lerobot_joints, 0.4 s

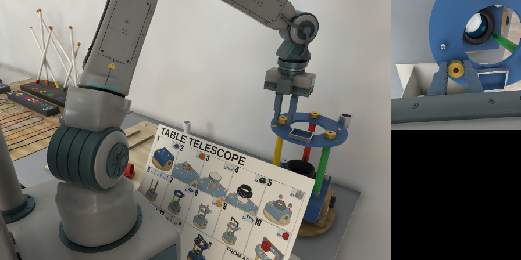R joints -31 30 -53 101 26 63 -50, 542 -74 299, -1 0 -100, 32 -95 0, 23. Torso joints 582. Base. Camera -87 -481 619, 56 69 -45, 78 -63 1
{"j1.pos": -30.6, "j2.pos": 29.6, "j3.pos": -52.9, "j4.pos": 100.8, "j5.pos": 26.1, "j6.pos": 63.2, "j7.pos": -49.6, "grip.pos": 21, "t1.pos": 581.9, "forward.pos": 0.0, "left.pos": 0.0, "turn_left.pos": 0.0}

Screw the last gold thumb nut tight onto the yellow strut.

{"j1.pos": -30.2, "j2.pos": 30.1, "j3.pos": -52.3, "j4.pos": 101.1, "j5.pos": 26.4, "j6.pos": 62.4, "j7.pos": -49.9, "grip.pos": 14, "t1.pos": 581.8, "forward.pos": 0.0, "left.pos": 0.0, "turn_left.pos": 0.0}
